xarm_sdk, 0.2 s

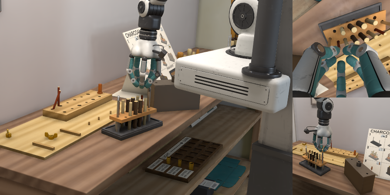R 474 -42 149, 0 9 -100, 95 30 3, 20, tips 0 -18 147, 17 -6 147, 11 15 147, -11 15 147, -17 -6 146. Base. Camera -531 1188 580, 60 -75 -29, -77 -64 6
arm.set_servo_cartesian([473.8, -42.2, 148.7, 178.3, -4.9, 107.8])
arm.set_gripper_position(110)
arm.move_thumb(0.0, -18.4, 146.6)
arm.move_index(17.5, -5.6, 146.9)
arm.move_middle(10.7, 14.7, 146.9)
arm.move_ring(-10.8, 14.6, 146.9)
arm.move_little(-17.5, -5.5, 146.5)
base.move(0.0, 0.0, 0.0)

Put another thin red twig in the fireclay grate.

arm.set_servo_cartesian([499.4, -28.8, 168.4, 178.6, -4.6, 106.8])
arm.set_gripper_position(120)
arm.move_thumb(0.0, -19.0, 146.6)
arm.move_index(17.3, -6.1, 147.2)
arm.move_middle(10.6, 14.7, 146.9)
arm.move_ring(-11.5, 16.0, 147.0)
arm.move_little(-18.8, -5.5, 146.5)
base.move(0.0, -0.1, 0.0)
